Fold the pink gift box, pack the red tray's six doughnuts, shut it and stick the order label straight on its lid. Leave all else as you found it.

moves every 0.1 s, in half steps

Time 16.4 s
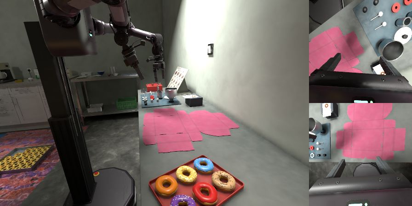C518 R483532456537591522517516403080e474453370 L512550533505600502556496583110e451453571

R480520505502502493474e508514514 L529474449506590495500
R479520506502500493500e506514516 L529474449509588495500
R477520508503500494488 L529474449509588495500
R479518506502500493500 L529474449509590495500
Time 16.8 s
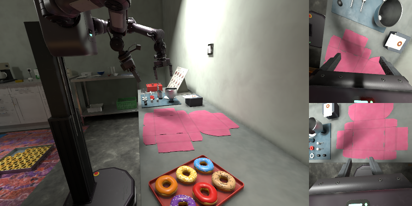C518 R479536457541588523517517403049e476456374 L519544522511599502595489528110e457447563

R479518503502500493488 L529474449512590495500
R479518506502500493500 L526474449514588495500e525468447
R479518506502500493488 L529472449514588495500e522464444
R479518506502500493500 L529474449516588496500
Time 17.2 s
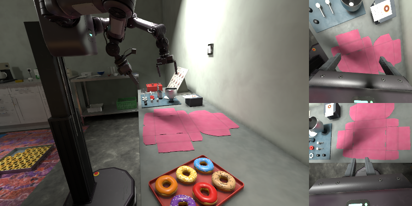C518 R474541458546586524518517403025e478460379 L526539510516599504590487459110e462440552

R479518506502502493488 L529474449516588496500
R480518508502502493500 L529474449517588495500
R480518508500500494488 L529474452517588495500
R479518506500500494500 L528472450519588497500
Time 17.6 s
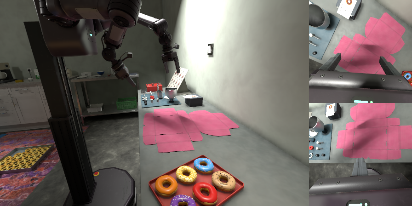C518 R471545460550583525519517403000e479465385 L533534499521598504543494410110e465434540

R479518506502500493500 L526474452519582497500e508490449
R486510505 L514484471510550496500
hold
L497498503500502500500
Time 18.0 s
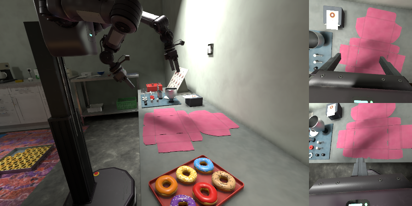C518 R469547460552582525519518403000e480469388 L536531493524597503514500401110e465432534

hold
hold
hold
hold
R493496501
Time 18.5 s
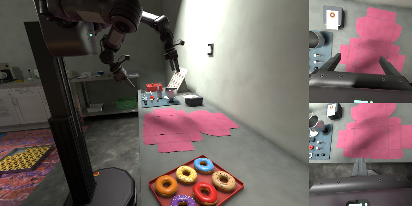C518 R469547460552582525519518403000e480469388 L536531493524597503514500401110e465432534

L494498500
hold
hold
hold
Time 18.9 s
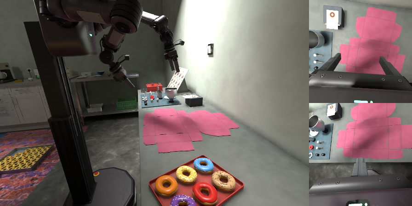C518 R469547460552582525519518403000e480469389 L536531493524597503514500401110e465432534

B497497495
B488491482
B479485469
B477482466
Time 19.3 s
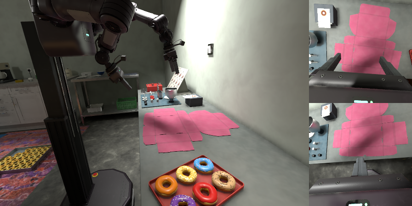C518 R464548451553582522513517402000e472470380 L533531479524597501507499400110e464432526

B483486475
L496498498
R506500516
hold
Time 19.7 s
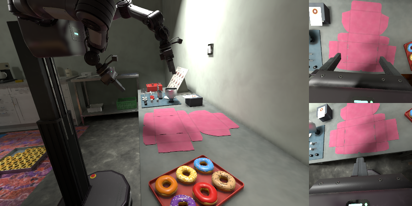C518 R459547443554582520510518402000e464469372 L529530470524597502504501400110e463432517

hold
hold
hold
hold
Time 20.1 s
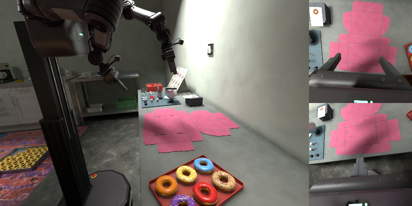C518 R460547445554582520510518402000e464470373 L530531471524597501504500400110e463432519

hold
hold
hold
R498500507 L500502506
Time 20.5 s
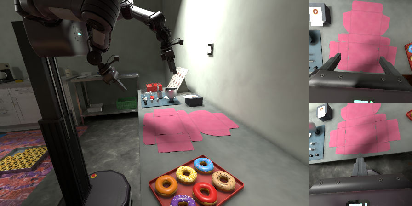C518 R460547445554582520510518402000e464469372 L530531471524597501504500400110e463432518

R494506503e500506497 L496504501e502510496
R492516500e500516497 L493514498e502522496
R492526500e500526497 L494526497e502534496
R496536501e499530493 L497538500e503542494
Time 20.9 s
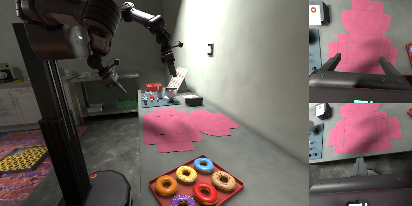C518 R459553445554582520510518402000e464474372 L529536471524597501504500400110e463436518

R497544503e496532490 L499546501e503548494
R497540503e498530491 L500542503e503546494
R497532503e499528496 L499534501e502538496
R496528501e501528499 L496528501e500536497
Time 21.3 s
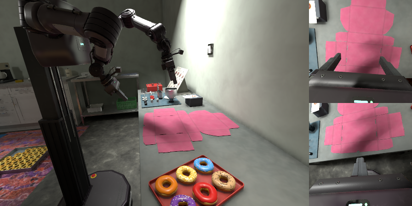C518 R460562445554582520510518402000e464482371 L530545471524597501504500400110e464444518

R494532503e501530499 L496532501e500540497
R494534503e500532497 L497534503e502540496
R496532501e500532497 L499534501e500540494
R497532503e501532499 L497532500e500540494
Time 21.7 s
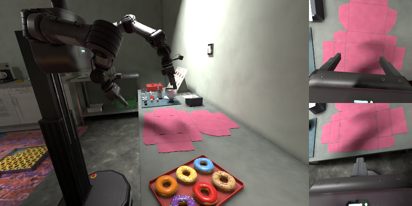C518 R459570444554582520510518402000e464490371 L529553471524597501504500400110e464452518

R497536503e500532497 L497536500e502542496
R497532503e500532497 L499532501e502540496
R496532501e500530497 L497534503e502540496
R496534501e500530497 L496534501e502540496
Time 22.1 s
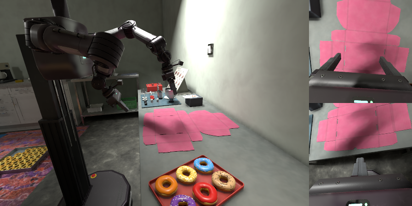C518 R460578445554582520510518402000e464498371 L529561471524597501504500400110e464460518

R496532501e501532499 L496534501e502540496
R497532503e501532499 L497534500e500540494
R497534503e501534499 L499536501e502542496
R496536501e500536497 L499536501e502544496
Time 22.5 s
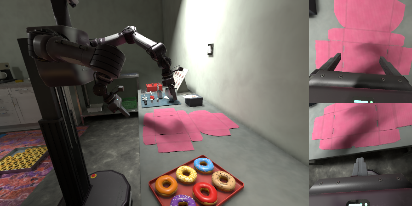C518 R460586444554582520510518402000e464506371 L529569471524597501504500400110e464469518

R494536503e500534497 L499536501e502542496
R496534501e501532499 L497534500e502540496
R497534503e501534499 L497534500e502540496
R497530503e501532499 L496530501e500538497
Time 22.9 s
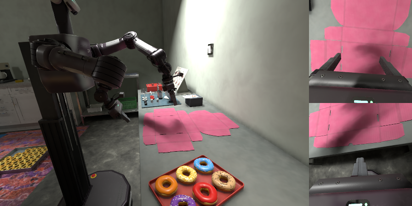C518 R460594445554582520510518402000e464514371 L529578471524597501504500400110e464477518

R496522501e503532503 L497524503e500534497
R496510501e504520504 L499512501e499522496
hold
hold
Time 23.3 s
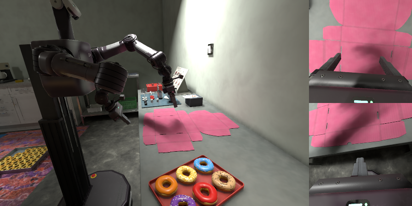C518 R460596444554582520510518402000e464519372 L530580471524597501504500400110e463481518

hold
hold
hold
R497540506 L501544501
R497574508 L503584503e517570492
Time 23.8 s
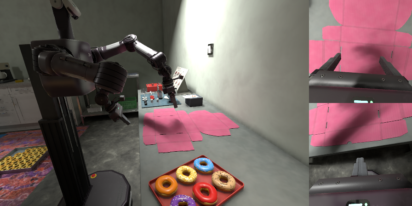C518 R459600445554582520510518402000e464519371 L530583471524597501504500400110e464483517

R501552501 L501588501e516576491
R501514501 L500574503e509554486
R497500503500500500500 L497564503e505542485
L494556500e505542487
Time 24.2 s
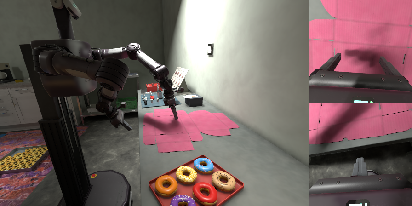C518 R460607445554582520510517402000e465517373 L530601471524597501504500400110e466496515

Re500496500 L497546500
L499536501
L499528501
L497520500
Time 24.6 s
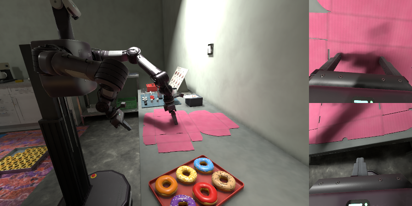C518 R460607445554582520510518402000e465517373 L530609471524597501504500400110e467502514

L497520500
hold
hold
hold
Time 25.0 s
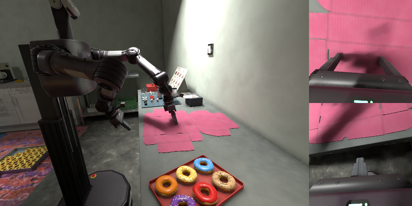C518 R459607445554582520510518402000e465516373 L530609471524597501504500400110e467502513

hold
R503500500
R504500499
hold
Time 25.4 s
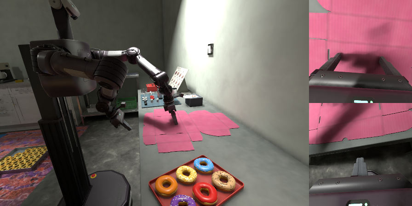C518 R460607445554582520510517402000e465516373 L530609471524597501504500400110e467502513

hold
L496520501
R497500500 L486518499
R494500500 L472518499
L459518497
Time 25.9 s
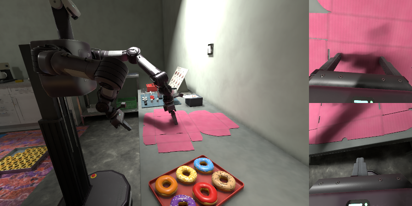C518 R460607445554582520510518402000e465516373 L530609471525597501505500400110e467502515

L451516497500500503500
L455516498
L458516498e498520518
L459516497e498526521
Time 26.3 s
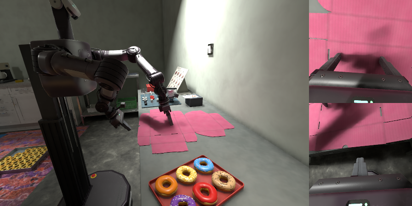C518 R459607445554582520510518402000e465516373 L522609470526597501505500400110e466501519

L462516500e499520514
L473516500
R499498501
hold
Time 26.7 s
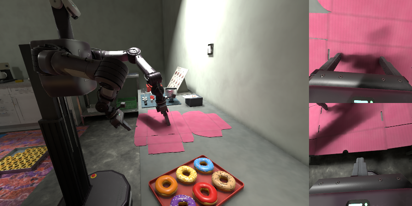C518 R460607445554582520510518402000e465516373 L518609470526597501505500400110e466502522

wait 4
R496498501
hold
hold
hold
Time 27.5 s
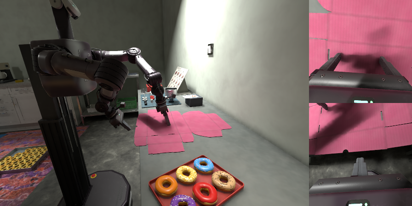C518 R459607445554582520510518402000e465517373 L518609470526597501505500400110e466502522

R510512502 L486518502
R521526502500498500500 L486520502
R525530507
R525532510
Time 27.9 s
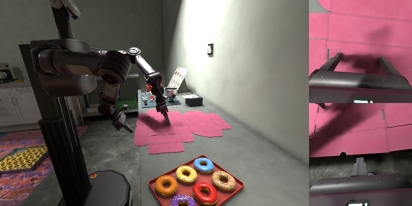C518 R463612445554582520510518402000e467511378 L518609470526597501505500400110e466502522

R522532509
R521526508
R510506505
R501482501
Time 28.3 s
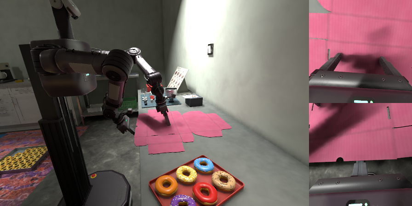C518 R467617447554582520510518402000e469510382 L518609470526597501505500400110e466502522

R500470500
R503466500
R508460500
R513454502
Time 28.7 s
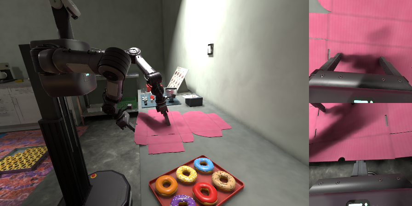C518 R468610447553582520511518402000e467508377 L518609470526597501505500400110e466502522

R524450502
R538450503500500500500
R551456502501500507500
R561464498504498513500
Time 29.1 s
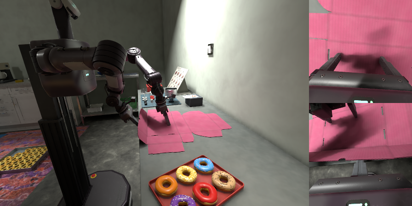C518 R474600447551584521510518402000e466502371 L518609470526596501505500400110e466502522

R565476494504496516500e481460458
R567486490504498516500e483468470
R566500489504500513500
R563514486502500509500
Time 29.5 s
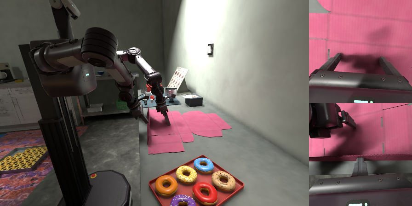C518 R487597445540589524510522403000e462496364 L518609470526597501505500400110e466502522

R553524484500498506500
R546530482498500504500
R535534482
R528538483499502501500
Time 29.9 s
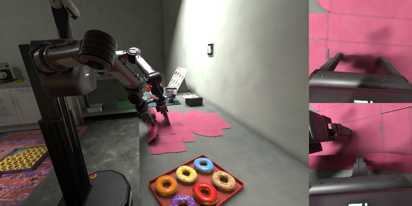C518 R495601443536590526511524403000e461498362 L518609470526596501505500400110e466502522

R523536481497502503500
R513532485
hold
hold
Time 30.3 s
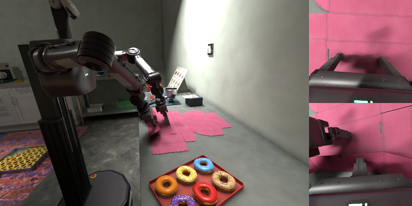C518 R497603443536589527511525404000e461499362 L518609470526596501505500400110e466502521

hold
hold
R505518482
R489496467487504504500
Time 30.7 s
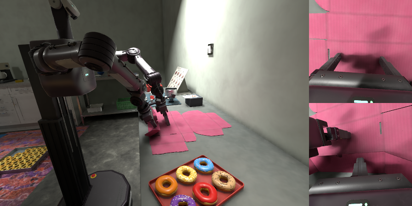C518 R498603443535590527511525404000e461499362 L518609470526597501505500400110e466502521

R470474449481506503500
R456468443483504505500e484466480 L491520502
R450476440484504504500e481470477
R450494434484504504500e476500465
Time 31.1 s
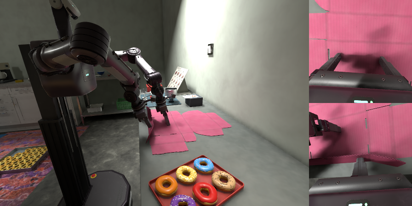C518 R489598431534593515508513401000e457493357 L518609470525597501505500400110e466502522

R456508429481502503500e476512465
R468516429484502504500e475514466
R484516436487502504500e473522465
R516508458490502504500e488516484
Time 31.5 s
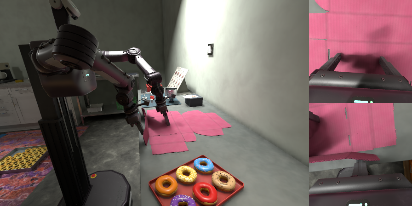C518 R482600415531595504506502400000e451497349 L518609470525597501505500400110e466502522

R547494489
R559488519500500500500
R559484544506498500500
R544486563511498500500
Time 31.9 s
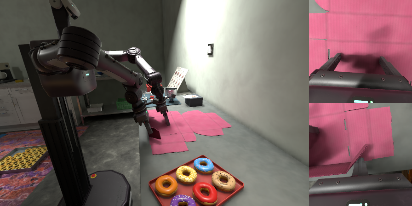C518 R494598418530595504506503400000e454496352 L518609470525597501505500400110e466502522

R527490573513498499500
R504496578511498500500
R485502576510500502500
R472506564503500506500e528502548
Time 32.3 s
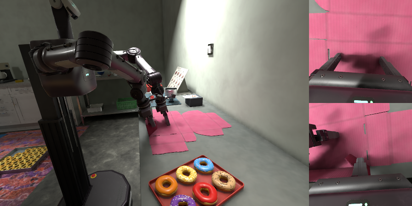C518 R496597434529595513507511401000e460498360 L518609470525597501505500400110e466502522

R464510547495500510500
R463510531491500508500
R467508517490500507500
R478504509494500505500
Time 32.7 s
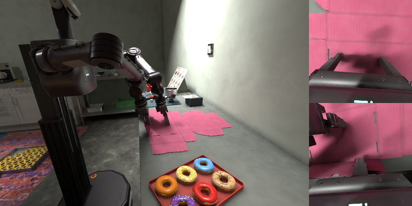C518 R489599441524597507506506400000e465498371 L517609470525597501505500400110e466502522

R491500505
R519482494504500499500
R546460482509498495500
R562452470510498493500
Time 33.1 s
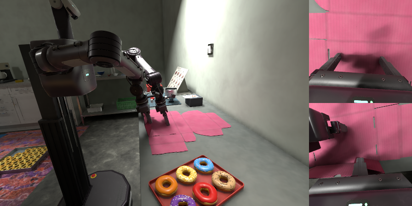C518 R493595440525596510507508401000e464496367 L517609470525597501505500400110e466502522

R567456460509500495500
R569464451503500497500
R570472441497500500500
R571484438496500501500e492486491
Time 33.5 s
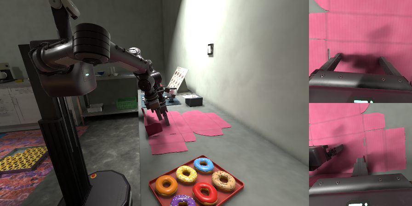C518 R508586429528595512507511401000e458493359 L517609470525597501505500400110e466502522

R572496439494502500500
R573510444493502501500
R572524448493500501500
R571540453493500501500
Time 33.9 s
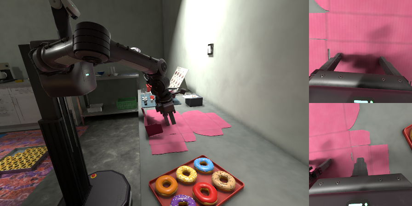C518 R524588416527596508506507400000e459493360 L517609470524597501505500400110e466502522

R568552456492502500500
R568558459492502500500
R564554463492502500500
R539532478
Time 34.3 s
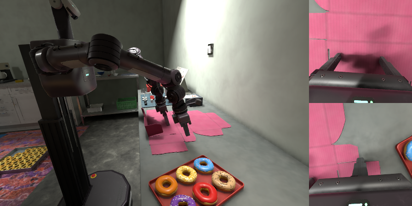C518 R539600406526597502505501400000e465500369 L517609470524597501505500400110e466502522

R512510495
hold
hold
R511516506500494500500
